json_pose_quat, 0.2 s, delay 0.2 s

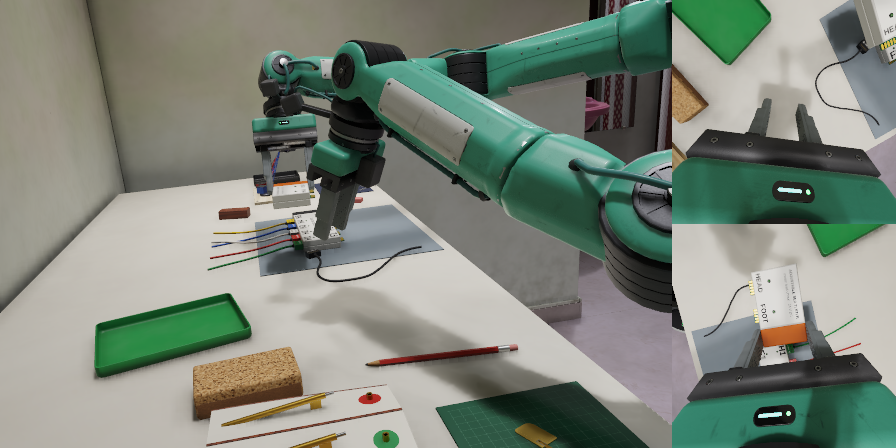R 723 -383 937, 1 48 -88, 100 -1 1, 59. L 672 -161 923, 29 -21 -93, -60 -80 0, 36. Camera 717 544 1130, -7 -96 -28, -99 10 -9
{"right": {"position": [0.723, -0.383, 0.937], "rotation": [0.172, -0.687, -0.684, -0.178], "gripper": 0.059}, "left": {"position": [0.672, -0.161, 0.923], "rotation": [0.057, 0.933, -0.311, 0.174], "gripper": 0.036}}

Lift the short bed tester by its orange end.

{"right": {"position": [0.732, -0.444, 0.959], "rotation": [0.144, -0.782, -0.573, -0.199], "gripper": 0.050}, "left": {"position": [0.673, -0.251, 0.885], "rotation": [0.059, 0.932, -0.310, 0.180]}}
